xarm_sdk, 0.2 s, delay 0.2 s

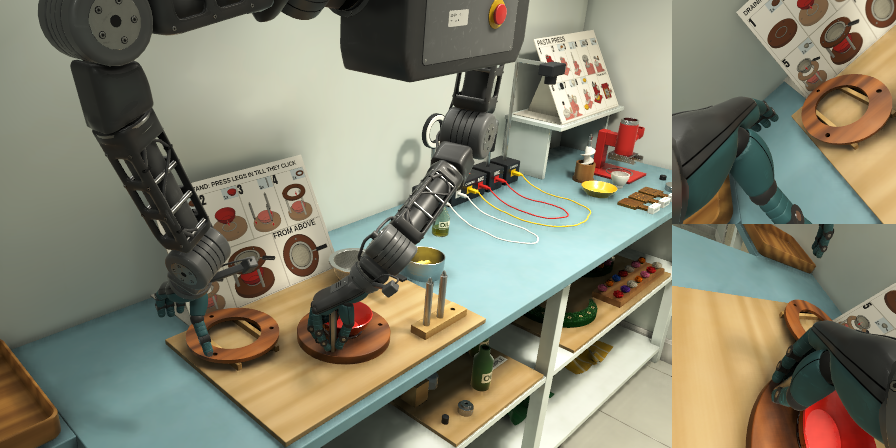R 33 190 831, -1 2 -100, 71 70 1, 8, tips 14 32 125, 23 53 125, 6 57 125, -10 41 60. L 123 434 920, 0 0 -100, -98 18 0, 96, tips 15 26 115, 21 -120 115, 4 -120 117, -13 -121 113. Base. Camera -709 893 1538, 66 -63 -41, -69 -73 2
right.set_servo_cartesian([33.0, 190.0, 831.3, 179.4, -1.1, 134.5])
right.set_gripper_position(68)
right.move_thumb(14.0, 32.1, 125.2)
right.move_index(22.9, 52.7, 124.8)
right.move_middle(6.1, 56.8, 125.3)
right.move_ring(-9.9, 41.4, 59.5)
left.set_servo_cartesian([122.9, 433.9, 919.9, -179.9, -0.1, -100.4])
left.set_gripper_position(850)
left.move_thumb(14.9, 26.5, 114.8)
left.move_index(21.3, -120.1, 115.1)
left.move_middle(3.9, -120.3, 116.8)
left.move_ring(-12.7, -120.7, 112.8)
base.move(0.0, 0.0, 0.0)

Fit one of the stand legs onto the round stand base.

right.set_servo_cartesian([32.2, 184.5, 832.0, 179.9, -0.3, 134.5])
right.set_gripper_position(0)
right.move_thumb(15.3, 38.7, 123.4)
right.move_index(23.3, 53.7, 124.5)
right.move_middle(6.1, 54.7, 124.5)
right.move_ring(-9.9, 41.1, 61.9)
left.set_servo_cartesian([122.7, 434.3, 920.3, -179.9, -0.1, -100.4])
left.move_thumb(14.5, 27.0, 114.3)
left.move_index(21.4, -120.1, 114.8)
left.move_middle(4.0, -119.9, 117.3)
left.move_ring(-12.7, -120.0, 113.1)
base.move(0.0, 0.1, 0.0)
